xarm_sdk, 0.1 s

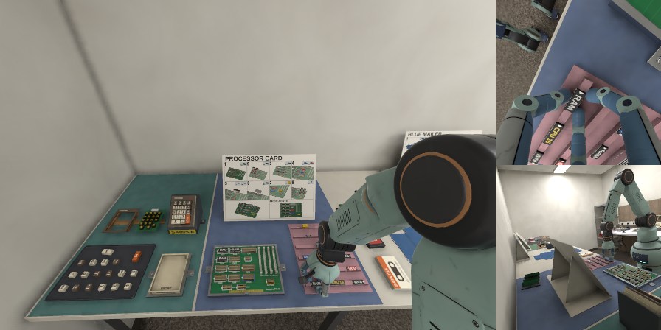R 344 -30 18, -1 1 -100, 100 0 -1, 23, tips 0 -20 146, 16 10 146, -17 10 146. Base. Camera 62 207 690, 83 -3 -56, -4 -100 0
arm.set_servo_cartesian([344.2, -30.3, 18.3, -179.7, -0.4, 90.2])
arm.set_gripper_position(137)
arm.move_thumb(0.0, -19.9, 146.4)
arm.move_index(16.2, 9.7, 146.3)
arm.move_middle(-16.8, 10.0, 145.9)
base.move(0.0, 0.0, 0.0)

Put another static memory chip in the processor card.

arm.set_servo_cartesian([344.2, -30.3, 22.3, -179.7, -0.4, 90.2])
arm.set_gripper_position(121)
arm.move_thumb(0.0, -18.5, 145.9)
arm.move_index(14.6, 8.0, 145.7)
arm.move_middle(-16.6, 9.3, 145.9)
base.move(-0.1, 0.0, 0.0)
